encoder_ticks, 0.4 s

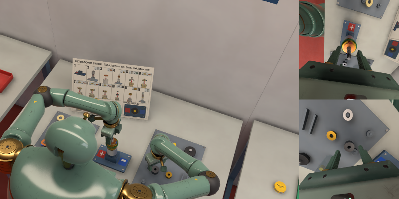R joints 73 50 -94 109 94 -89 43, 416 -228 60, 0 0 -100, -73 69 0, 56. L joints 89 13 -88 102 119 -112 35, 405 -2 202, 0 0 -100, 100 -1 0, 50. Torso joints 337. Base. Camera -391 -360 1641, 59 15 -79, 33 -94 7
2876,2612,981,3289,3114,1034,2532,56,3055,2200,1049,3214,3399,772,2444,50,337,0,0,2048

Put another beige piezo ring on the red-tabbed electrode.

2876,2611,981,3289,3114,1033,2532,56,3021,2263,1094,3193,3451,718,2214,56,337,0,0,2048
